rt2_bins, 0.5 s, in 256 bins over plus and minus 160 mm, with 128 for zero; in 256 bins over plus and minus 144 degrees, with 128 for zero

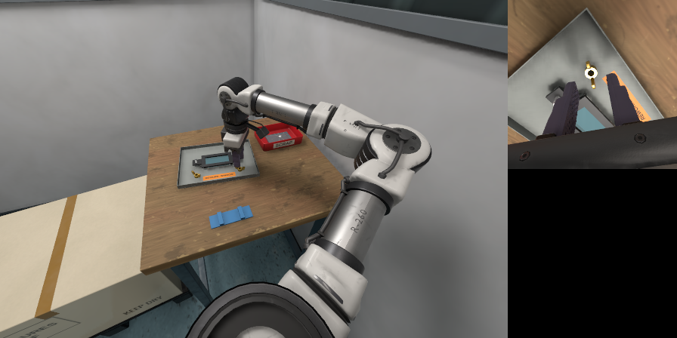R 724 89 54, 0 0 -100, -99 15 0, 32. Base. Head 4 45. Camera 251 6 487, 70 5 -71, 7 -100 0

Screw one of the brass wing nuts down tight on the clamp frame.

0 129 127 109 128 128 128 180 128 128 128 128 128
